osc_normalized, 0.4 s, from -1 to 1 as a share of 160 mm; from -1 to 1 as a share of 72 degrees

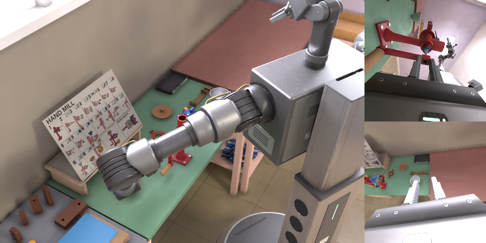R 511 -272 1111, 60 45 -66, 60 -80 0, 32. L 336 355 828, 27 -96 0, 0 0 100, 21. Base. Camera -634 892 1908, 64 -40 -65, -53 -85 0

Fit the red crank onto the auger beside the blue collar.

[0.000, 0.000, 0.000, 0.000, 0.000, 0.000, 0.41, 0.010, -0.016, 0.001, -0.004, 0.005, 0.000, 0.83, 0.000, 0.000, 0.000]
